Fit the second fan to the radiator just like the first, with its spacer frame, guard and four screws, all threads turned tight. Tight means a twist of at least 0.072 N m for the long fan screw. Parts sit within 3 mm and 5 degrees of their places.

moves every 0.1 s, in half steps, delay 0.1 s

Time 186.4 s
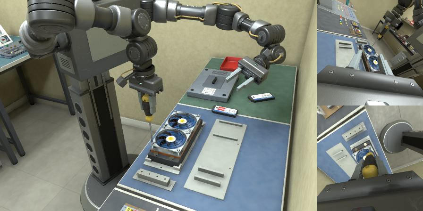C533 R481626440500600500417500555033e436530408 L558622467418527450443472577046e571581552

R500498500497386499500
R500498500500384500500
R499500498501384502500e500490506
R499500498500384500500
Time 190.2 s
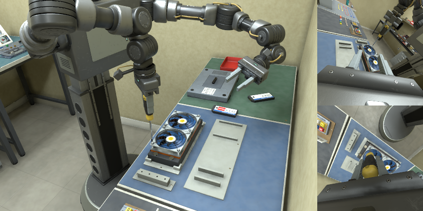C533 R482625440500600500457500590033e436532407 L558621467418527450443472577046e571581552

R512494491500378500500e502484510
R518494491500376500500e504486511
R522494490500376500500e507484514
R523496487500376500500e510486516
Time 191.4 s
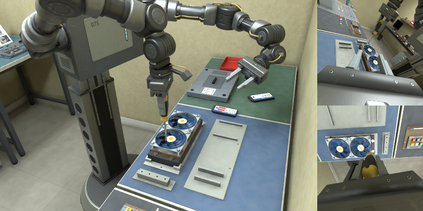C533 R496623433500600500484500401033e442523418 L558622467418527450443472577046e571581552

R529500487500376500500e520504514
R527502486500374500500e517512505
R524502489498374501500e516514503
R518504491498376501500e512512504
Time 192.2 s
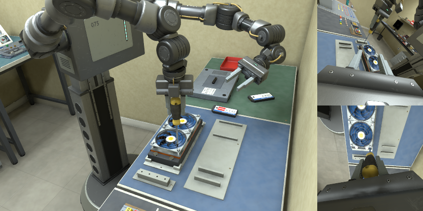C533 R505624429500600500600500497033e448525421 L558622467418527450443472577046e571581552

R500500500500466500500
hold
hold
hold
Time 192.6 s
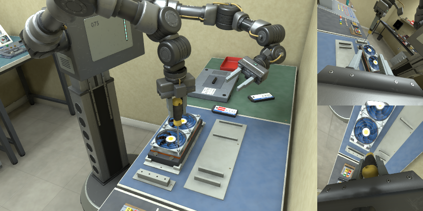C533 R505625429500600500595500531033e449524423 L558621467418527450443472577046e571581552

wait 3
R498502501
R498504501
R498508501
R500510500500508500500
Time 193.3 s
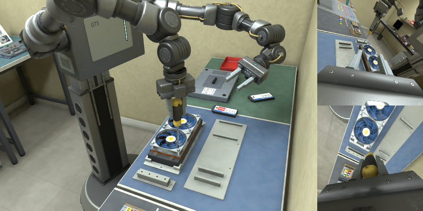C533 R505625429500600500595500531033e449524423 L558621467418527450443472577046e571581552

R500508500500548500500
R500504500500590500500
R499504498502614499500
R499504498502622499500
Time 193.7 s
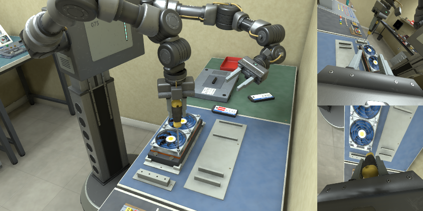C533 R505626429500600499600500491033e449527421 L558621467418527450443472577046e571581552

R497504499502622499500
R497504499502620499500
R498502501502622499500
R498502501500622500500e502522489
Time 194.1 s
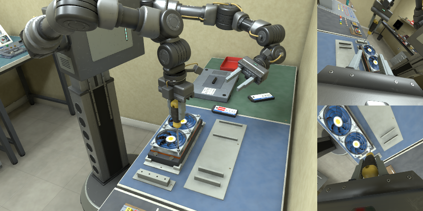C533 R505626429500600500560500420033e448532416 L558622467418527450443472577046e571581552

R498502501500622500500
R498502501502622499500
R498502501502622499500e499514492
R498502501502622499500e501506497
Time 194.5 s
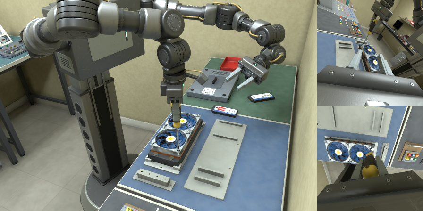C533 R505626429501600499480500402033e448537414 L558621467418527450443472577046e571581552

R498502501500620500500
R498502501500620500500e502504499
R498502501502622499500e500500500
R498502501502622499500e501494504
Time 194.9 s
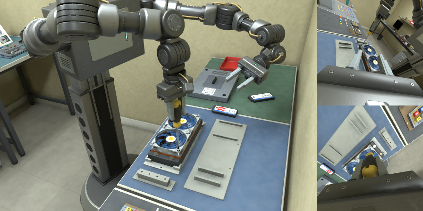C533 R505626429501600500414500449033e448538413 L558621467418527450443472577046e571581552

R499502503500622500500e503502501
R499502503501620502500e503500503
R501502502503622501500e503502501
R500502500502622499500e501498502
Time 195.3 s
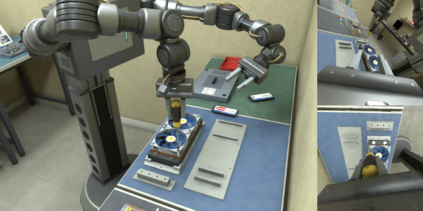C533 R505626429500600499405501530033e448538413 L558621467418527450443472577046e571581552

R499502503502622499500
R499502503500622500500e500502500
R500502500502622499500e503502501
R500502500502620499500e501494504
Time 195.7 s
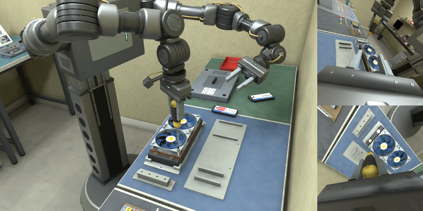C533 R505627429501600499459501591033e448538413 L558621467418527450443472577046e571581552

R500502500502620499500
R501502502500612500500e503512497
R500502500503576501500
hold
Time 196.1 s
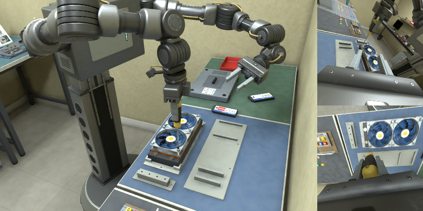C533 R505627429500600499536501593033e448539413 L558621467418527450443472577046e571581552

hold
R498502501500500500500
hold
hold
